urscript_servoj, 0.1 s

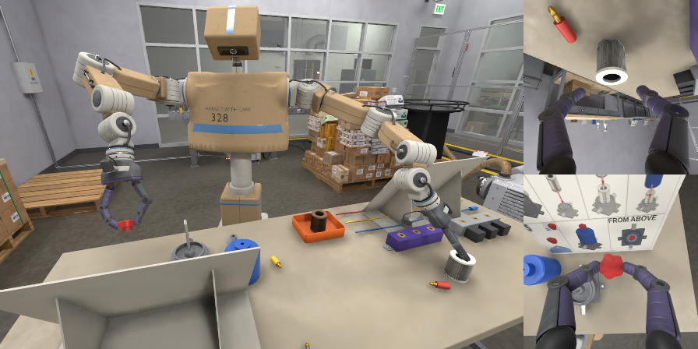R joints 109 27 -124 88 -41 -3 -129, 565 -196 222, 48 20 -85, 24 -97 -10, 29, tips 0 -22 145, 0 23 145. L joints 61 56 -71 55 -54 -46 56, 458 678 106, 20 62 -76, -95 32 1, 78, tips 0 47 146, 0 -47 147. Torso joints 622. Base. Camera 1030 152 540, -93 -5 -37, -5 100 0
servoj([1.8992, 0.4734, -2.1596, 1.5408, -0.7103, -0.0482, -2.2514]) # right
rq_move(196) # right
set_thumb([0.000, -0.022, 0.145]) # right
set_index([0.000, 0.023, 0.145]) # right
servoj([1.0676, 0.9693, -1.2449, 0.9619, -0.9495, -0.8111, 0.9812]) # left
rq_move(98) # left
set_thumb([0.000, 0.047, 0.146]) # left
set_index([0.000, -0.047, 0.147]) # left
set_torso([0.622])
set_base([0.000, 0.000, 0.0000])

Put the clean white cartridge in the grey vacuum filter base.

servoj([1.8988, 0.4724, -2.1597, 1.5395, -0.7103, -0.0476, -2.2517]) # right
rq_move(226) # right
set_thumb([0.000, 0.013, 0.126]) # right
set_index([0.000, -0.029, 0.109]) # right
servoj([1.0412, 0.9488, -1.2655, 0.8968, -0.8619, -0.7698, 0.9330]) # left
set_thumb([0.000, 0.048, 0.146]) # left
set_index([0.000, -0.048, 0.147]) # left
